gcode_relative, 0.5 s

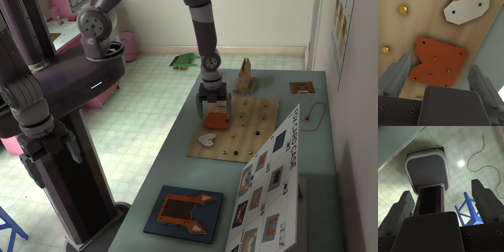R 287 -168 222, 0 0 -100, 0 -100 0, 94. L 319 408 60, 0 0 -100, -86 -52 0, 94. Base. Camera 962 -363 746, -58 57 -59, 75 65 -11

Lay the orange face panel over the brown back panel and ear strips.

T2 G91 G1 X-6.1 Y15.7 Z-8.1 A0.0 B0.1 C-5.3 S94.0
